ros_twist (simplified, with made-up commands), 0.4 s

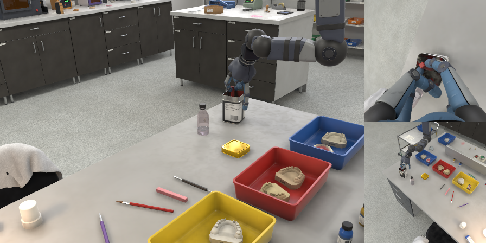R -54 -319 133, -22 -50 -84, 34 76 -55, 54, tips 0 28 101, 12 -2 148, 0 98 141, -13 -2 148. Camera 1025 466 600, -64 -64 -41, -69 72 -5

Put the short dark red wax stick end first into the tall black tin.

twist: {linear: {x: 0.000, y: 0.000, z: -0.041}, angular: {x: 0.04, y: 0.11, z: -0.01}}
gripper: {position: 0.054}
thumb: {thumb_x: 0.000, thumb_y: 0.000, thumb_z: 0.000}
index: {index_x: 0.000, index_y: 0.000, index_z: 0.000}
middle: {middle_x: 0.000, middle_y: 0.000, middle_z: 0.000}
ring: {ring_x: 0.000, ring_y: 0.000, ring_z: 0.000}
